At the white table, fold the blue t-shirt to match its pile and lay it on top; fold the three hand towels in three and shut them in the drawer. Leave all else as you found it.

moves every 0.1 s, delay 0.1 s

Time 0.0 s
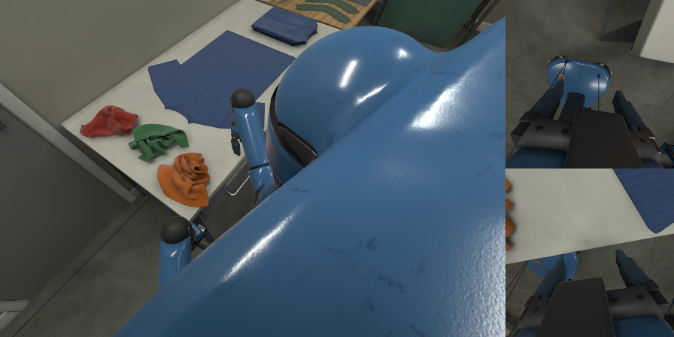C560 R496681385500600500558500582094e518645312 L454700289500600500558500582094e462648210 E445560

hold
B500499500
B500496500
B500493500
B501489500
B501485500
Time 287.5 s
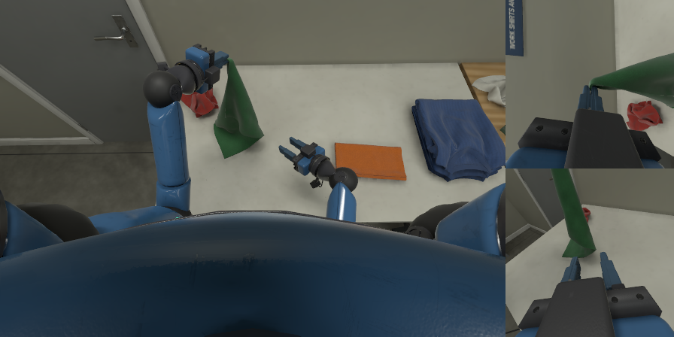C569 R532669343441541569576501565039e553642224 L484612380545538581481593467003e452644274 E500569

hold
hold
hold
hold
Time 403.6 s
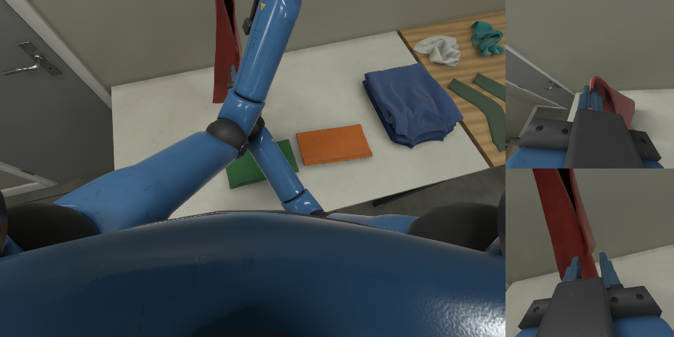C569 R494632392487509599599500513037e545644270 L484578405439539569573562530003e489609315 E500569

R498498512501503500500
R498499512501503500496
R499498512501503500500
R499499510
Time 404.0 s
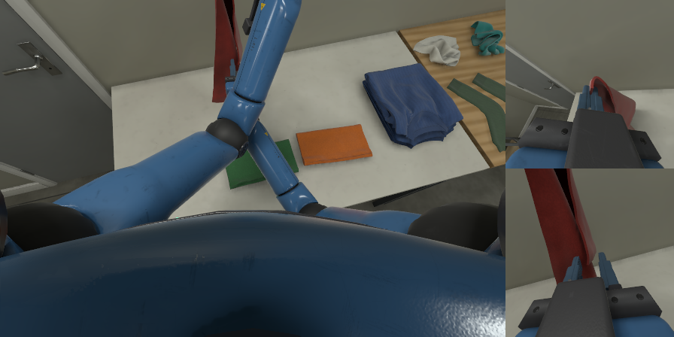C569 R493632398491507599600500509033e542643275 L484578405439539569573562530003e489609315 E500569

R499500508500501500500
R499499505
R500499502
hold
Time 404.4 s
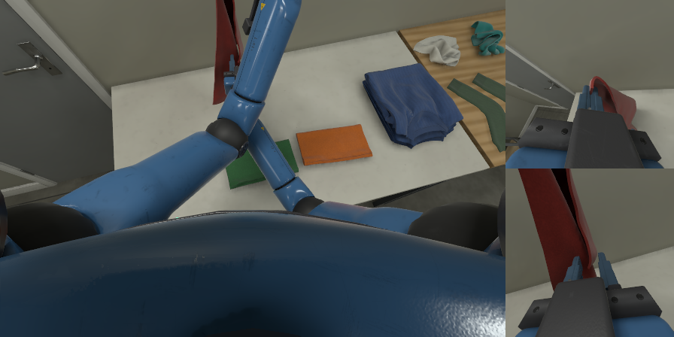C569 R493632401493507599600500507033e541642277 L484578405439539569573562530003e489609314 E500569

hold
hold
hold
hold
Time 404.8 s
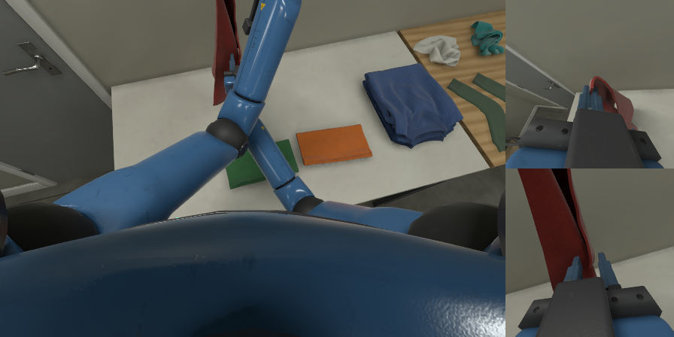C569 R493632401493507599600500507033e541642277 L484578405439539569573562530003e489609315 E500569

hold
hold
hold
hold
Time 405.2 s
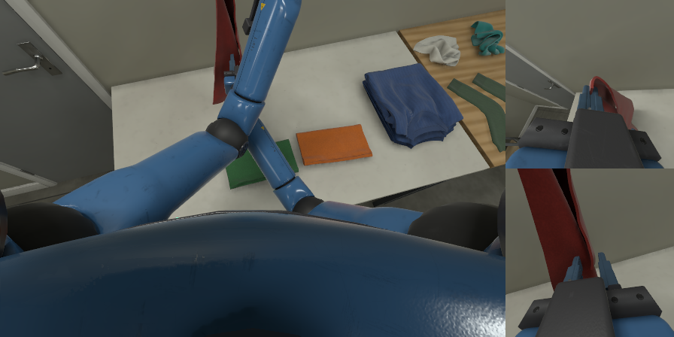C569 R493632401493507599600500507033e541642277 L484578405439539569573562530003e489609315 E500569

hold
hold
hold
hold
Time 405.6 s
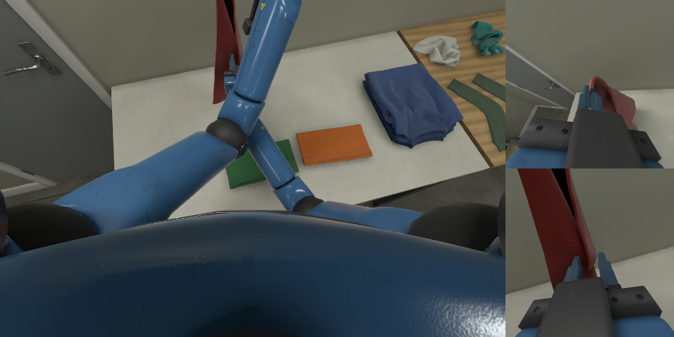C569 R493632401493507599600500507033e541642277 L484578405439539569573562530003e489609315 E500569

hold
hold
hold
hold
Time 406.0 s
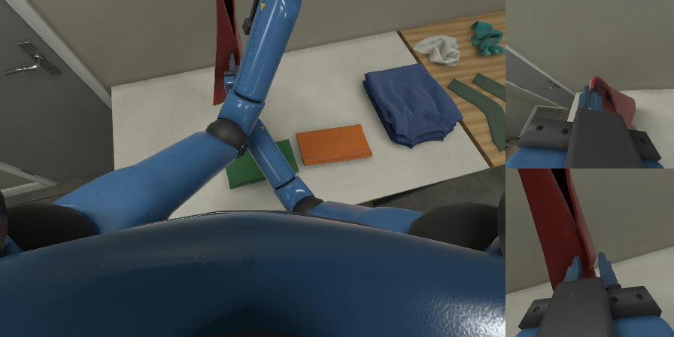C569 R493632401493507599600500507033e541642277 L484578405439539569573562530003e489609315 E500569

hold
hold
hold
hold
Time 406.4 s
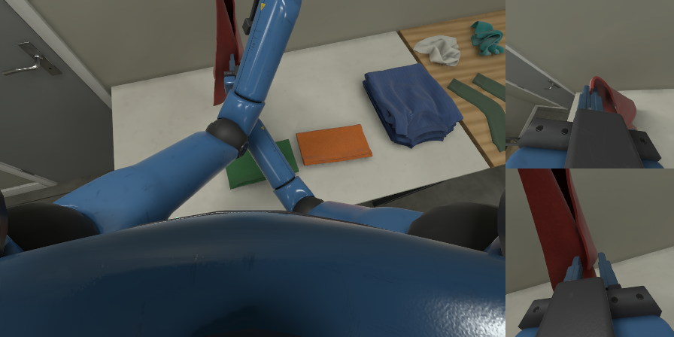C569 R493632401493507599600500507033e541642277 L484578405439539569573562530003e489609315 E500569

hold
hold
hold
hold
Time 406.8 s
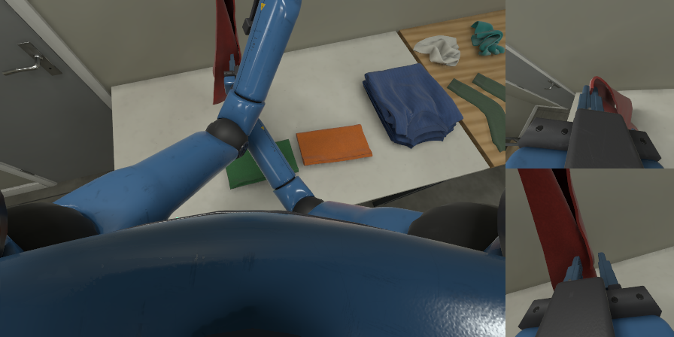C569 R493632401493507599600500507033e541642277 L484578405439539569573562530003e489609315 E500569

hold
hold
hold
hold
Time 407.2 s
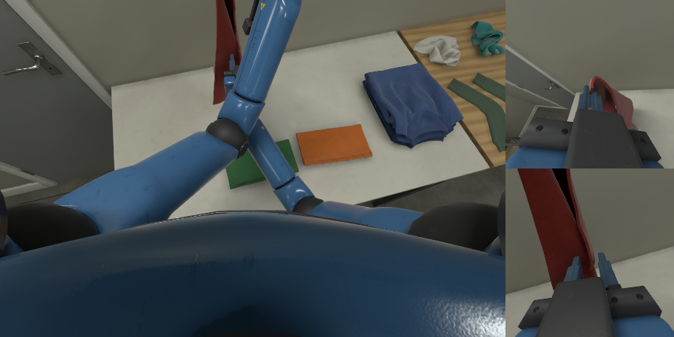C569 R493632401493507599600500507033e541642277 L484578405439539569573562530003e489609315 E500569

hold
hold
hold
hold
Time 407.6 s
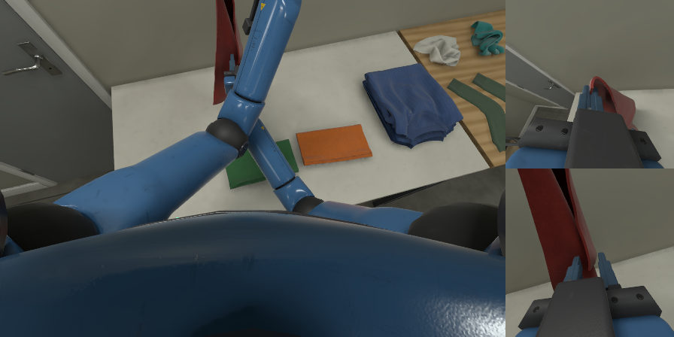C569 R493632401493507599600500507033e541642277 L484578405439539569573562530003e489609315 E500569

hold
hold
hold
hold
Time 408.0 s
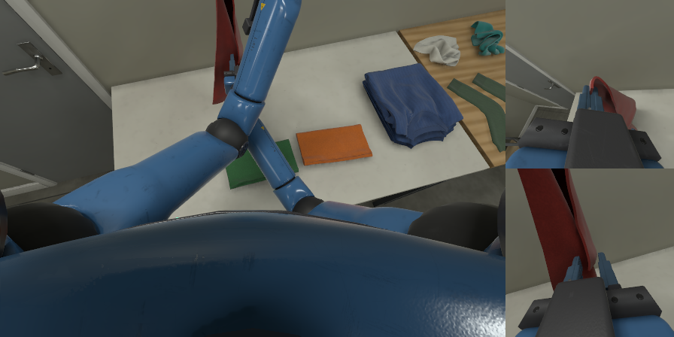C569 R493632401493507599600500507033e541642277 L484578405439539569573562530003e489609315 E500569

hold
hold
hold
hold
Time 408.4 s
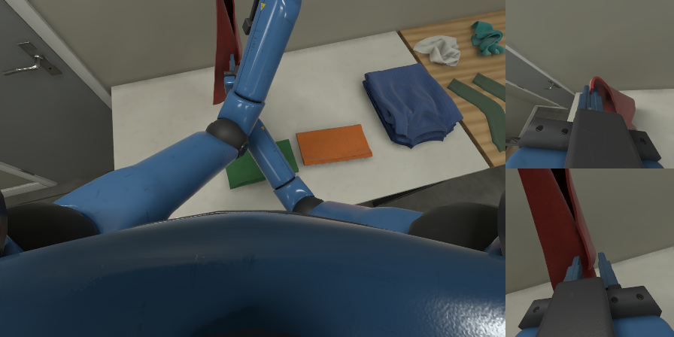C569 R493632401493507599600500507033e541642277 L484578405439539569573562530003e489609315 E500569

hold
hold
hold
hold
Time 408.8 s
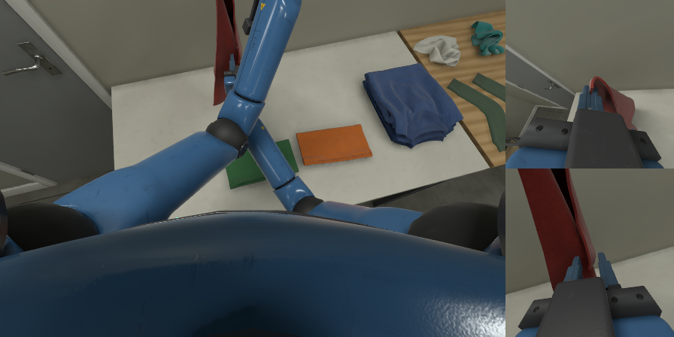C569 R493632401493507599600500507033e541642277 L484578405439539569573562530003e489609315 E500569

hold
R500500500500500500491
hold
hold
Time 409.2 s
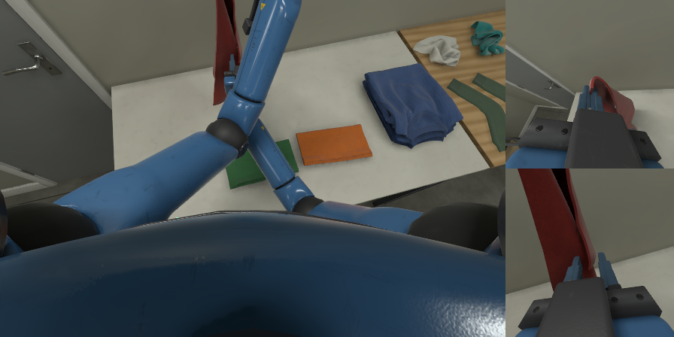C569 R493632401493507599600500507030e541642277 L484578405439539569573562530003e489609315 E500569

hold
R500499499500500500494
R500499500
R500500502500500500495
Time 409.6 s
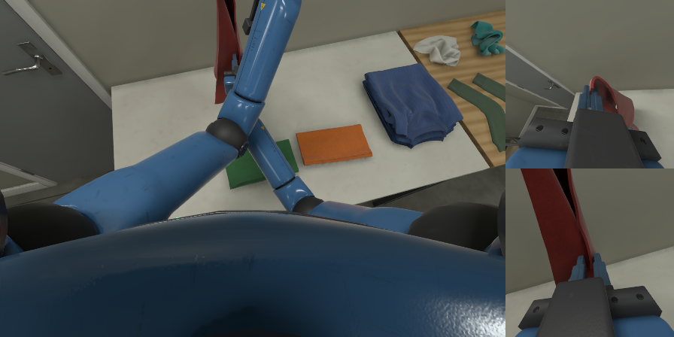C569 R493632401493507599600500507018e541642277 L484578405439539569573562530003e489609315 E500569

R501500503
R501500504500500500496
R500500504
R500500503
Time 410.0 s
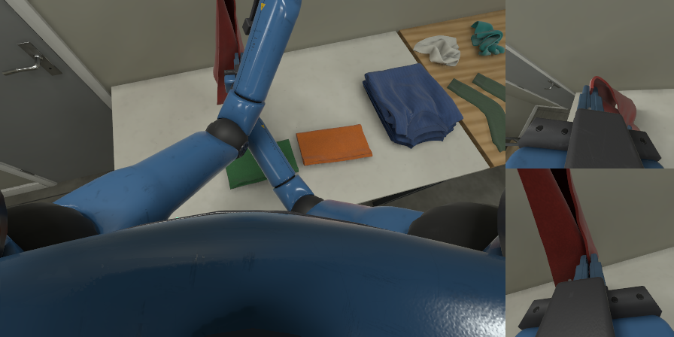C569 R493632403493507599600500507007e540641279 L484578405439539569573562530003e489609315 E500569

hold
hold
R500500500500500500495
hold
